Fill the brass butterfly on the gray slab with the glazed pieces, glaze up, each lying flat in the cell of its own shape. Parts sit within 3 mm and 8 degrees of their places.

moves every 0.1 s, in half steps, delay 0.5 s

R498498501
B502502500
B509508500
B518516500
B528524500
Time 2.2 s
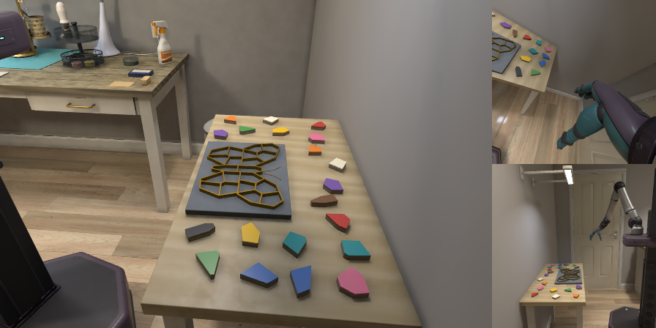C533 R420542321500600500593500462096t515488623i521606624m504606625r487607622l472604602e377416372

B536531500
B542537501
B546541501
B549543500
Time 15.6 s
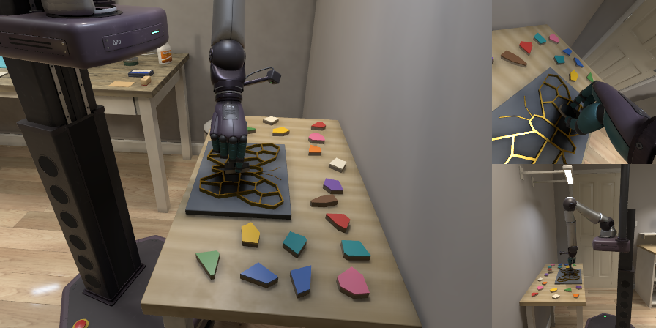C533 R496594398501600500506500400010t515529624i516563626m506544564r490541557l478541552e491459451

hold
hold
hold
R498498497
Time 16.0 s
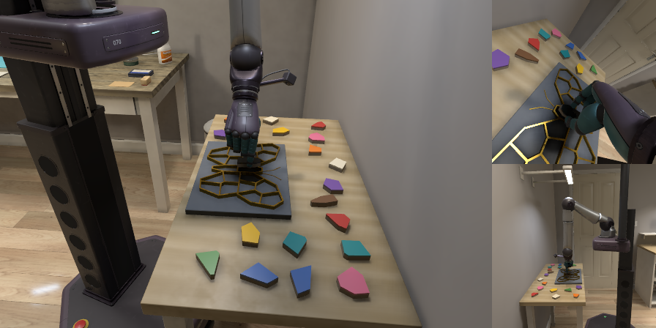C533 R502598408500600500495500400010t515529624i516563626m506545562r490543556l478541551e493459445

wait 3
R499500498
R499502496
R499506496
R499508496500502500500
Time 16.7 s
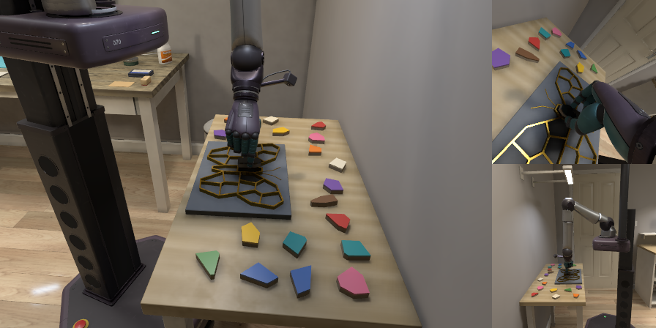C533 R502598408500600500495500400010t515529624i516563626m506545562r490543556l478541551e494459445

R498510497
R499510498
R499510498
R499510498
R497510500
hold
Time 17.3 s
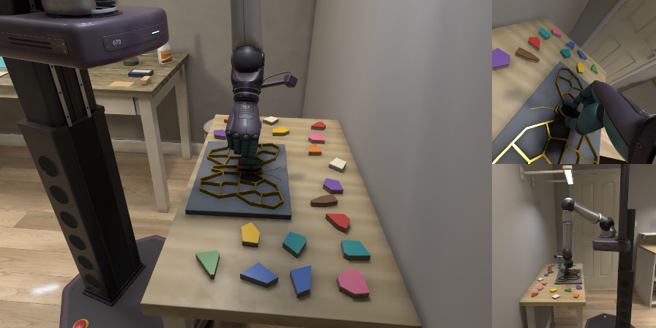C533 R502599408500600500495500400010t515529624i516563626m506545562r490543556l478541551e494460445

hold
hold
hold
Rt501505499i501495499
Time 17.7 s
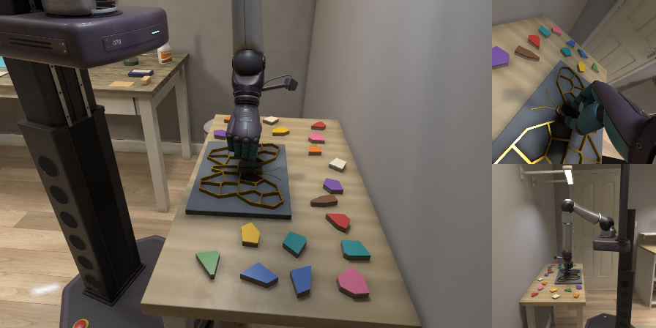C533 R502600408500600500494500400010t515529624i516563626m506545562r490543556l478541551e495462445

R499496498t500499500i500499500
Rt500498500i500502500
R497494500t500496500i500504500
R497486500t500490500i500512500m500500502r500499502l500499501
R500478497500498500500t500490500i500512500m500499507r500500504l501497503
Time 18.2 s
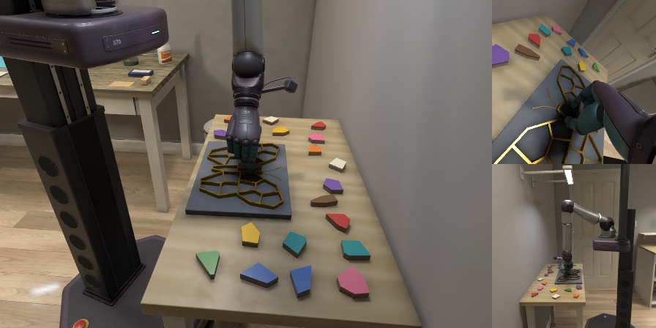C533 R502601408500600500494500400010t515529624i516563626m506545562r490543556l478541551e495463445

R512466489500496500500t500493500m500498508r500499504l501498505
R529460479500492500500t500498500m500499507r500497504
R558462465500486500500i499501500m500500505r500497504
R584472449500482500500r500499504l500501503e503484453
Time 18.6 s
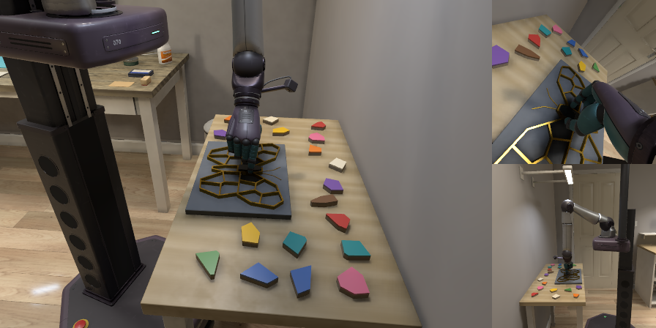C533 R502601408500600500494500400018t515524625i516568626m506545563r490543556l478541551e495462445

R604486439500480500500m500500502r500500504
R614494432500478500500r500500502l500500503
R617500429499478498500m500500501r500500502
R617508429499478498500
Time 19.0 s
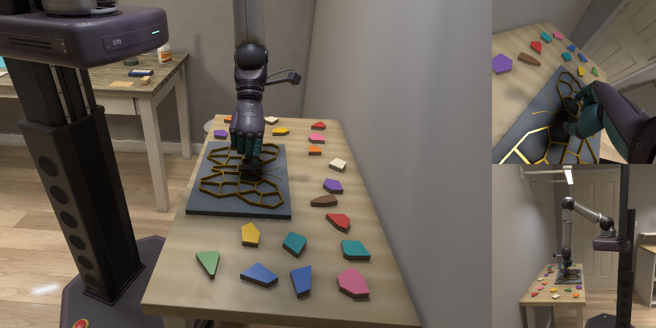C533 R507595405500600500498500400028t515517625i516577626m506543572r490540562l479539556e494456441

R608522434500478497500e524546445
R595534443500480497500e526556454
R566540459500484497500e523558471
R541536475499490498500e517546483
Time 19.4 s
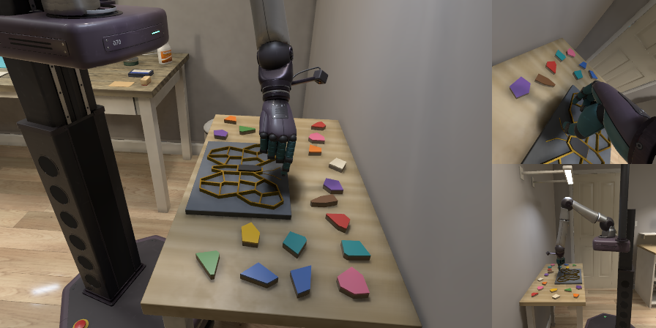C533 R525593395499600500510500400028t515517625i515577626m506543574r490540565l478539559e496457431

R518524487e511532495
Re504514499
hold
hold
